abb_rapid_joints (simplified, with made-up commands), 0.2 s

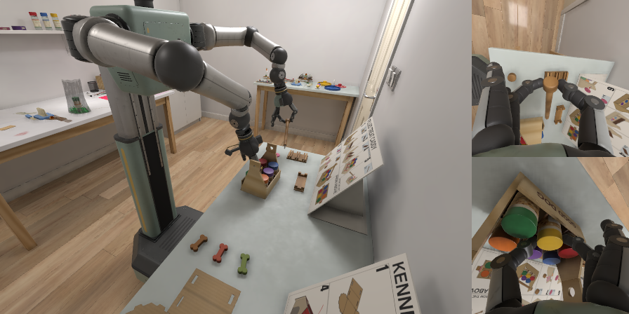R joints 86 13 -116 100 -49 -22 39, 491 44 78, 25 23 -94, -68 73 0, 38, tips 0 -30 145, 23 84 142, 0 26 146, -23 84 142. L joints 96 69 -111 112 -66 -21 -44, 523 403 171, 31 12 -94, 94 7 32, 18, tips 0 19 144, 23 -84 143, 0 -17 145, -23 -77 145. Torso joints 822. Base. Camera 732 -660 566, -37 78 -51, 90 44 2
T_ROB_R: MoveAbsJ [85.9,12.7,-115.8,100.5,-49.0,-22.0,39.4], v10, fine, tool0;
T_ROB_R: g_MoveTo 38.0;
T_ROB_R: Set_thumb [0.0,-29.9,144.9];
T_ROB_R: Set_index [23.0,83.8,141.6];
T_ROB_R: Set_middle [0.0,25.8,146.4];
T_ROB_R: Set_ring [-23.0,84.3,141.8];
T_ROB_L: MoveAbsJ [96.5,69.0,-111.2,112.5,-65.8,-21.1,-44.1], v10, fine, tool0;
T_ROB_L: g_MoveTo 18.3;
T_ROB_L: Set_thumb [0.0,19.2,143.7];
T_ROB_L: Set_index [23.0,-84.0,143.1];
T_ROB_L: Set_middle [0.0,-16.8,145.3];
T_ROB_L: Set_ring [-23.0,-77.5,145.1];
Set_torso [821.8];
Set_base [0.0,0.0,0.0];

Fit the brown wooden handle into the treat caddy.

T_ROB_R: MoveAbsJ [85.9,12.6,-115.8,100.3,-49.1,-21.8,39.4], v10, fine, tool0;
T_ROB_R: g_MoveTo 40.6;
T_ROB_R: Set_thumb [0.0,-30.9,144.9];
T_ROB_R: Set_index [23.0,83.9,141.5];
T_ROB_R: Set_middle [0.0,26.9,146.4];
T_ROB_R: Set_ring [-23.0,83.7,141.5];
T_ROB_L: MoveAbsJ [96.5,69.0,-111.1,112.5,-65.8,-21.1,-44.1], v10, fine, tool0;
T_ROB_L: g_MoveTo 3.7;
T_ROB_L: Set_thumb [0.0,-10.1,129.2];
T_ROB_L: Set_index [23.0,-88.6,140.0];
T_ROB_L: Set_middle [0.0,25.5,119.2];
T_ROB_L: Set_ring [-23.0,-77.1,145.3];
